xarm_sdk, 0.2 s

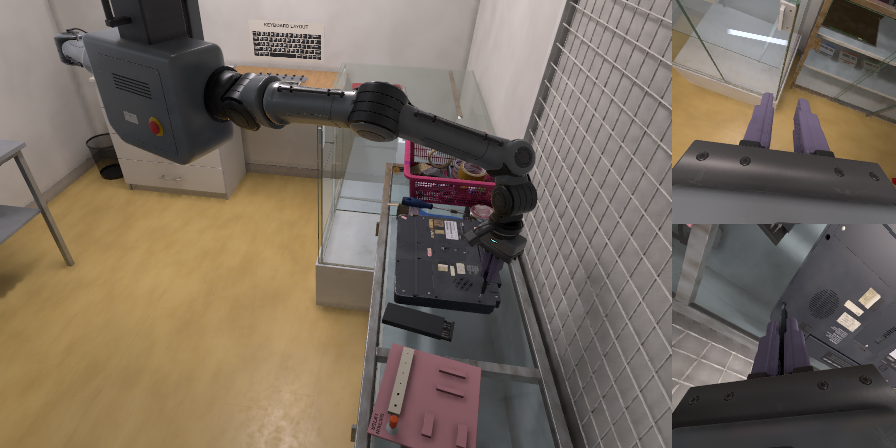R 137 -848 1082, -1 0 -100, 37 93 -1, 9. L 478 259 1164, 43 -61 -67, -82 -57 0, 26. Base. Camera -663 -917 1758, 68 42 -60, 53 -84 2
right.set_servo_cartesian([137.4, -848.0, 1081.8, -179.6, -0.3, 158.2])
right.set_gripper_position(79)
left.set_servo_cartesian([477.6, 258.6, 1164.2, -179.9, -48.2, -55.2])
left.set_gripper_position(239)
base.move(0.0, 0.0, 0.0)

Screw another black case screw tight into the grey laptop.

right.set_servo_cartesian([137.1, -846.9, 1079.8, -180.0, 0.0, 130.7])
right.set_gripper_position(3)
left.set_servo_cartesian([477.5, 258.6, 1164.1, -179.9, -48.2, -55.2])
base.move(-0.1, 0.0, 0.0)
